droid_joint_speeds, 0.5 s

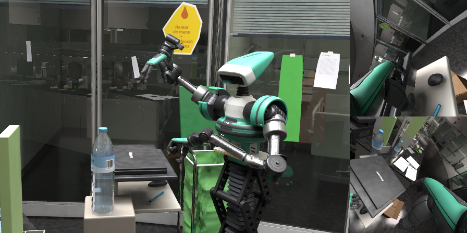R joints 133 43 -86 92 -85 98 -131, 441 -160 1514, 0 0 -100, 100 0 0, 96, tips 15 -12 123, 21 106 124, 4 106 125, -13 107 122, -28 104 102. L joints 33 37 -38 120 66 -57 -40, 433 -3 1157, 43 -27 -86, -3 95 -31, 30, tips 16 -17 108, 15 -81 114, 6 -44 75, -10 -40 66, -22 -39 60. Torso joints 442. Camera 1521 1549 1697, -57 -80 -17, -82 57 3

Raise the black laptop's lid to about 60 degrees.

[0.00, 0.00, 0.00, 0.00, 0.00, 0.00, 0.00, 0.00, 0.000, 0.000, 0.000, 0.000, 0.000, 0.000, 0.000, 0.000, 0.000, 0.000, 0.000, 0.000, 0.000, 0.000, 0.000, -0.12, 0.01, 0.30, 0.03, -0.22, 0.15, 0.61, 0.82, 0.001, -0.019, -0.005, 0.002, 0.017, 0.001, 0.000, 0.001, -0.006, 0.000, -0.001, -0.003, 0.001, -0.002, -0.005, 0.000]
